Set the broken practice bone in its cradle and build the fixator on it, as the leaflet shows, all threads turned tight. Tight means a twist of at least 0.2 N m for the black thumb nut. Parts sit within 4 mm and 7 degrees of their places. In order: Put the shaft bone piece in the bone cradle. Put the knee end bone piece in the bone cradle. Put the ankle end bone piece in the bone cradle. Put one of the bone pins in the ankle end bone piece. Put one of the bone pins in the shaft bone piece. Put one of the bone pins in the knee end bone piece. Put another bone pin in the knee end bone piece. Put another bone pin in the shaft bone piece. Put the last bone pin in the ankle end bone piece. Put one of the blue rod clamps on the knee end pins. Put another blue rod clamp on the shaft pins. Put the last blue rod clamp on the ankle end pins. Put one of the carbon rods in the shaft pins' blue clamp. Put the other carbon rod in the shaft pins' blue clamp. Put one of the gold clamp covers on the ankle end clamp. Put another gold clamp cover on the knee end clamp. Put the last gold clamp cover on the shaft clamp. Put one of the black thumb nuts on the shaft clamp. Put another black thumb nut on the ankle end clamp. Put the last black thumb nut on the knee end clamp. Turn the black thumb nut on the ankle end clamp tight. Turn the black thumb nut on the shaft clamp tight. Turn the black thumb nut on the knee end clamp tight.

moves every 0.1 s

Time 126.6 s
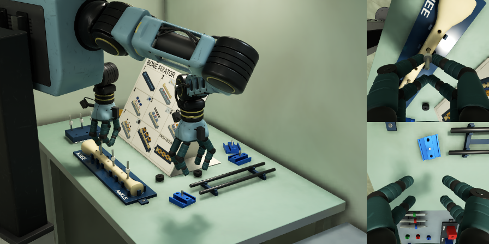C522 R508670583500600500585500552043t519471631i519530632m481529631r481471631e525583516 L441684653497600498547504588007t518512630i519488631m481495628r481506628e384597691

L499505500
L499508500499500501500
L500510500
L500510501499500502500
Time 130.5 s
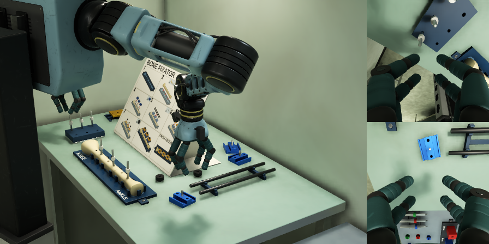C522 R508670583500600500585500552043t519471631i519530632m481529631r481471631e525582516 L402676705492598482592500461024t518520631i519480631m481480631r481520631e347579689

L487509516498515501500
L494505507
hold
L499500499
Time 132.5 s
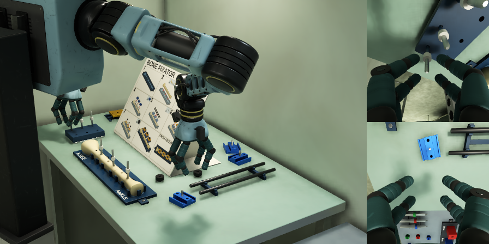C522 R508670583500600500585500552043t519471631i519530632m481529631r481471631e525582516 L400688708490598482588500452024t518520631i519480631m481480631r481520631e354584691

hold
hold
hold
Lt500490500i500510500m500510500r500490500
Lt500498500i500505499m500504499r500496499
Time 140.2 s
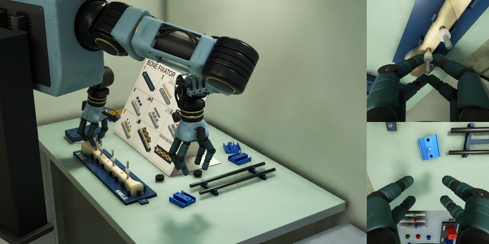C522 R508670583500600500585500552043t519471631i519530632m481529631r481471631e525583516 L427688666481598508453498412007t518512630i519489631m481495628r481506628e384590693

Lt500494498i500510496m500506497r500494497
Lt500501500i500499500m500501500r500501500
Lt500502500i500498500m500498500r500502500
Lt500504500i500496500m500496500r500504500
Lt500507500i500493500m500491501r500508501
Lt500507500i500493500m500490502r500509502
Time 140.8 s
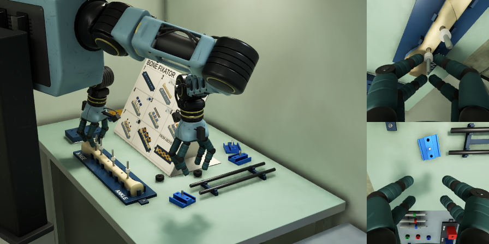C522 R508670583500600500585500552043t519471631i519530632m481529631r481471631e525583516 L427688667481598508453498412015t518516631i519485631m481491629r481510629e384590693

Lt500504500i500495500m500491502r500509502
Lm500493501
L499495499m500496501r500504501
L499488499m500497501
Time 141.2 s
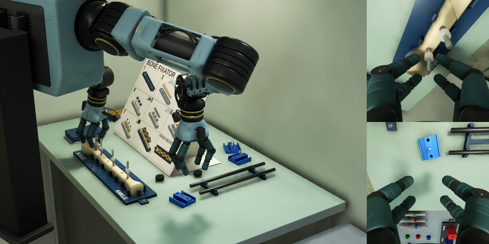C522 R508670583500600500585500552043t519471631i519530632m481529631r481471631e525583516 L427688666481598508453498412024t518520631i519480631m481482630r481518630e384590693

L499478500
L499468500
L496465508501498501500
L490468521501494502500
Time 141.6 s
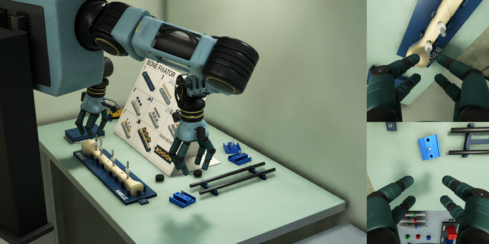C522 R508670583500600500585500552043t519471631i519530632m481529631r481471631e525583516 L427679667481598508453498412024t518520631i519480631m481480631r481519631e381585695

L483478536502489504500
L478488549503485506500
L476495556504483507500
L474499558504483508500e486491500
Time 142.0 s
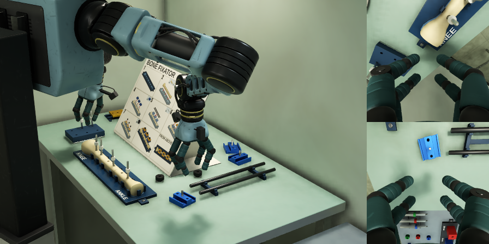C522 R508670583500600500585500552043t519471631i519530632m481529631r481471631e525583516 L421673681474596507467498406024t518520631i519480631m481480631r481519631e372581695

L474499559503483508500e490492500
L474500559503482508500e494495500
L475500558503482508500e495500499
L476501555502483507500e502503500
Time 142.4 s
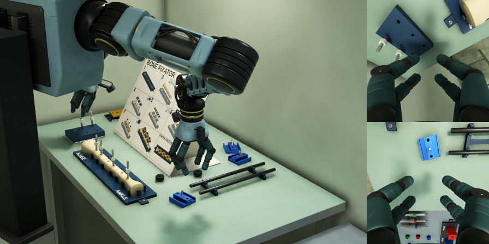C522 R508670583500600500585500552043t519471631i519530632m481529631r481471631e525583516 L413673701465593503487499401024t518520631i519480631m481480631r481519631e369579695

L479504548502486506500
L483509538502489505500
L489510525502493504500
L494507513
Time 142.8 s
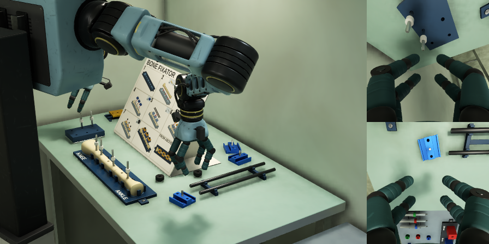C522 R508670583500600500585500552043t519471631i519530632m481529631r481471631e525582516 L407676715458591499502500400024t518520631i519480631m481480631r481519631e371581695

hold
hold
hold
hold
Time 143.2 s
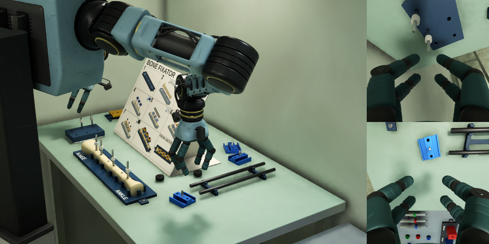C522 R508670583500600500585500552043t519471631i519530632m481529631r481471631e525582516 L406676717458591499503500400024t518520631i519480631m481480631r481519631e372581695

L499500499
hold
L499500498
L499500498
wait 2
L500506500
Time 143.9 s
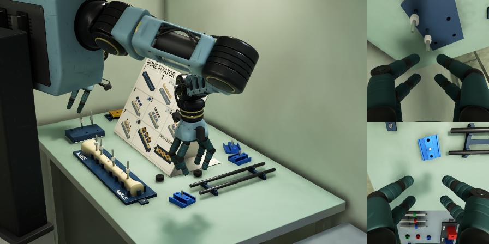C522 R508670583500600500585500552043t519471631i519530632m481529631r481471631e525582516 L406677716458591499502500400024t518520631i519480631m481480631r481519631e372581695

L500512500499499500500
L500519500
L500521499
L499521499
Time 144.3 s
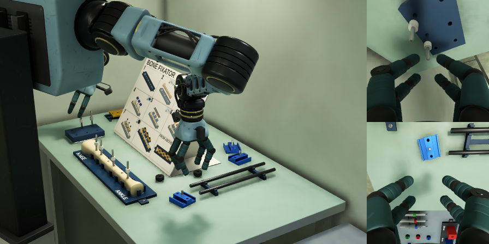C522 R508670583500600500585500552043t519471631i519530632m481529631r481471631e525582516 L406682717457590498503499400024t518520631i519480631m481480631r481519631e374584695

L499519499
L499514499
L499510499
L500505499
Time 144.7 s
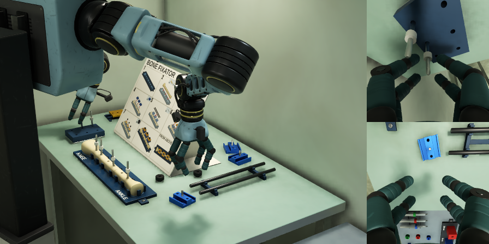C522 R508670583500600500585500552043t519471631i519530632m481529631r481471631e525582516 L406687716457590498503499400024t518520631i519480631m481480631r481519631e377587694

hold
hold
hold
Lt500495500i500505500m500505500r500496500
Lt500490500i500510500
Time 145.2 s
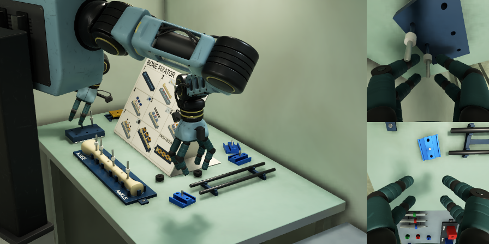C522 R508670583500600500585500552043t519471631i519530632m481529631r481471631e525582516 L407688716458591498503500400020t518518631i519482631m481482631r481518631e377588694

Li500507500m500505500r500496500
Lt500496500i500505500m500505500r500496500
Lt500501500i500499500m500505500r500496500
Li500500499r500496500
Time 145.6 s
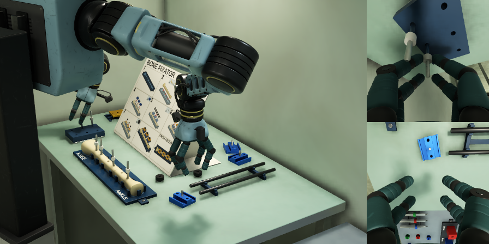C522 R508670583500600500585500552043t519471631i519530632m481529631r481471631e525582516 L407688716458591498503500400012t518513631i519486631m481488631r481514631e377588694

Lt500499500i500502499m500501499r500499500
Lt500493498i500510497m500507497r500493497
Lt500489496i500517493m500514493r500487494
Lt500487494i500520491m500517491r500483492
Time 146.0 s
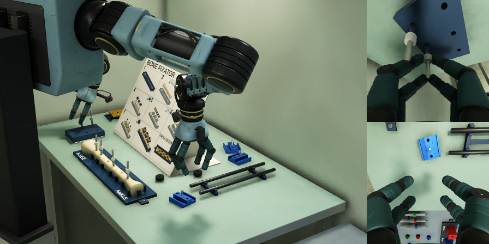C522 R508670583500600500585500552043t519471631i519530632m481529631r481471631e525582516 L407688716458591498503500400008t518512631i519488631m481495628r481507628e377588694

L499499499m500513493r500488494
L499494499i500520491r500488494
L499488499
L499480500
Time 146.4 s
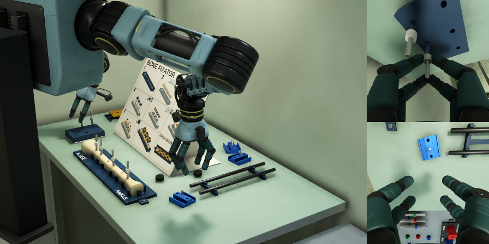C522 R508670583500600500585500552043t519471631i519530632m481529631r481471631e525582516 L406686716458591498503500400007t518511630i519488631m481495628r481506628e376587694

L502474498500501500500
L515470494500505500500
L532470487500510500500
L549479479500516500500
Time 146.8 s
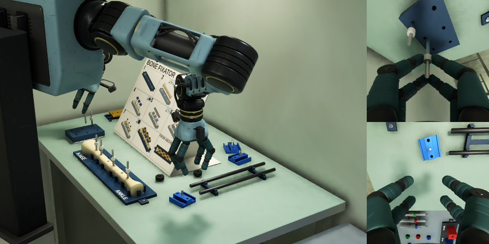C522 R508670583500600500585500552043t519471631i519530632m481529631r481471631e525582516 L412677714458591501496500400007t518511630i519488631m481495628r481506628e375583695

L559489470500520500500
L562496462500523500500
L560499455500525500500
L553499447500527500500e545500491
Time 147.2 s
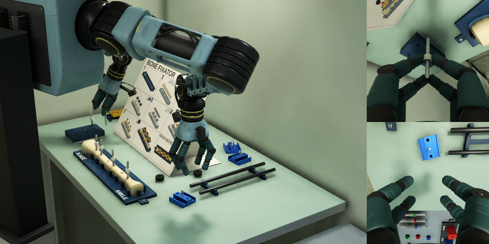C522 R508670583500600500585500552043t519471631i519530632m481529631r481471631e525583516 L433675702459590513470500405007t518511630i519488631m481495628r481506628e389583694

L545499441500529499500
L534499435500529499500
L523500431499528500500
L512500427499527500500
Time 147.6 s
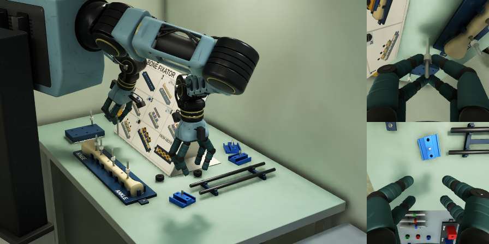C522 R508670583500600500585500552043t519471631i519530632m481529631r481471631e525583516 L445675681466590526440500420007t518511630i519488631m481495628r481506628e402583690

L503500427499526500500
L494500428499524500500
L489502431499522500500
L486506442499517500500
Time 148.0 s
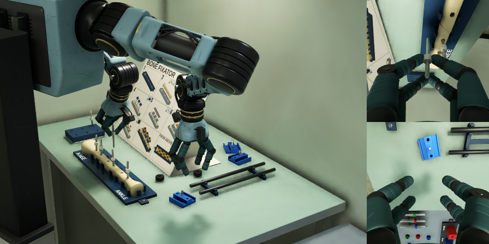C522 R508670583500600500585500552043t519471631i519530632m481529631r481471631e525583516 L444675657474590534420500440007t518511630i519488631m481495628r481506628e411585685

L487510456499513500500
L490509473
hold
L497501496500501500500
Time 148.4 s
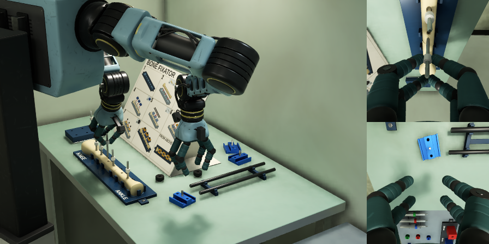C522 R508670583500600500585500552043t519471631i519530632m481529631r481471631e525583516 L441678648477591535415499447007t518511630i519488631m481495628r481506628e416588682

hold
hold
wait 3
L498500501
hold
